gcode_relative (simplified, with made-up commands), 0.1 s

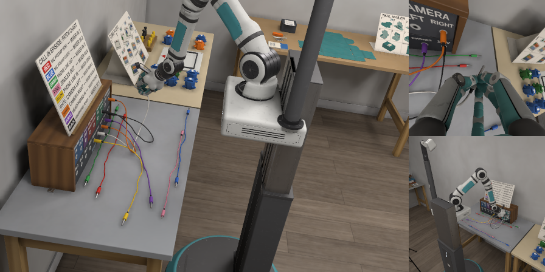R 532 -323 184, 57 -38 -73, -71 -67 -20, 6, tips 0 -9 146, 12 -4 146, 4 6 145, -5 15 148, -13 -9 147. Camera 221 1493 1169, 0 -84 -55, -99 -8 13

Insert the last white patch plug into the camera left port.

G91 G1 X1.9 Y9.3 Z3.7 A-0.1 B0.0 C3.6 S0.0
